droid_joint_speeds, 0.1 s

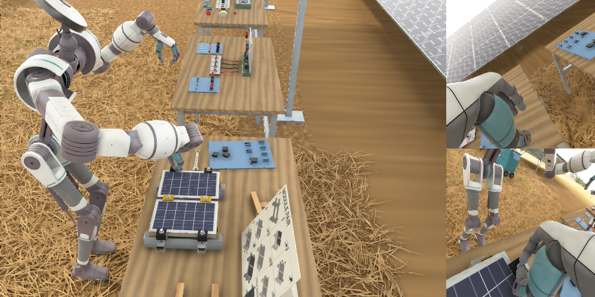R joints 114 59 -110 102 127 -71 -91, 578 -266 114, 0 -2 -100, -53 85 -1, 1, tips 24 42 133, 27 72 135, 9 54 86. L joints 4 56 49 133 69 -97 14, 445 524 290, 0 0 -100, -100 0 0, 40, tips 21 -28 153, 33 -89 155, 9 -88 155. Torso joints 503. Base. Camera 807 -1739 1232, -1 83 -56, 100 3 2

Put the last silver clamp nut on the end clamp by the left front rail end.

[0.24, 0.39, -0.30, 0.45, -0.42, 1.12, 1.61, 1.00, 0.002, 0.015, 0.000, 0.000, 0.000, 0.000, 0.000, 0.000, 0.000, 0.00, 0.00, -0.01, -0.01, -0.01, 0.01, -0.01, 0.67, 0.000, 0.000, 0.000, 0.000, 0.000, 0.000, 0.000, 0.000, 0.000, 0.001, 0.000, 0.000, 0.00]
